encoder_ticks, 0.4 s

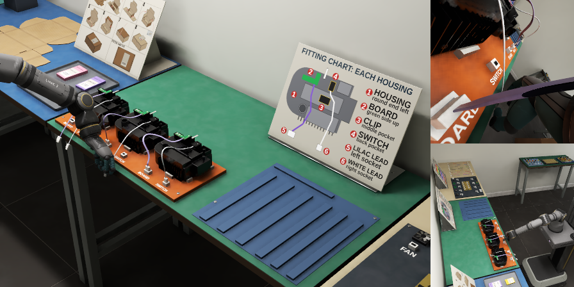R joints -28 67 -37 80 -6 54 100, 510 -91 -19, -16 -5 -99, -3 -100 6, 11, tips 14 23 90, 14 56 92, 5 36 62. Torso joints 550. Base. Camera -292 -1432 1079, 57 61 -55, 73 -69 -1
1728,2812,1630,2954,1980,2665,3187,11,14,23,90,14,56,92,5,36,62,550,0,0,2048

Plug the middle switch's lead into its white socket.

1737,2827,1634,2932,1983,2671,3188,11,14,23,90,14,56,92,5,36,62,550,0,0,2048
